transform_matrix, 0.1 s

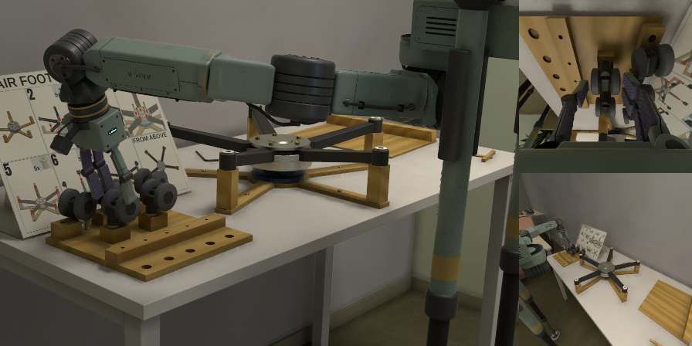R 581 430 103, 1 -33 -94, 100 2 1, 56. Base. Camera -487 1323 513, 62 -74 -26, -76 -65 3
matrix: -0.017 1.000 0.013 0.581 0.943 0.021 -0.333 0.430 -0.333 0.007 -0.943 0.103; gripper: 0.056
base: 0.000 0.000 0.000

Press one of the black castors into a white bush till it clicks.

matrix: -0.018 1.000 0.014 0.581 0.943 0.021 -0.333 0.430 -0.333 0.007 -0.943 0.085
